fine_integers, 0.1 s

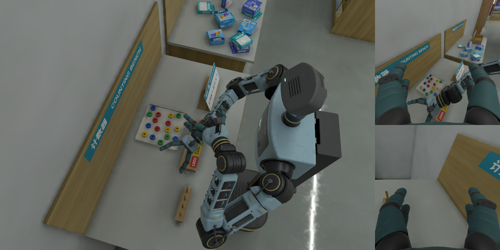R 467 128 270, 62 72 -31, 78 -51 36, 112, tips 19 -66 131, 19 66 131, -19 66 131, -19 -66 131. L 359 60 574, 47 -82 -33, -88 -48 -7, 112, tips 19 66 131, 19 -66 131, -19 -66 131, -19 66 131. Base. Camera 353 531 1399, 6 -46 -89, -98 -19 3
46742,12831,26983,-18985,-13789,-16477,11170,1858,-6595,13112,1857,6582,13117,-1857,6587,13114,-1857,-6593,13112,35900,5971,57435,18643,-11651,13735,11170,1856,6612,13103,1857,-6616,13100,-1857,-6616,13100,-1857,6616,13100,0,0,0

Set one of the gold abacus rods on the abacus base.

38853,17669,22114,-21050,-12638,-11536,11170,1858,-6583,13117,1857,6567,13123,-1857,6567,13123,-1857,-6567,13123,35900,5966,57442,18622,-11661,13740,11170,1856,6612,13103,1857,-6616,13100,-1857,-6616,13100,-1857,6616,13100,1,-5,0
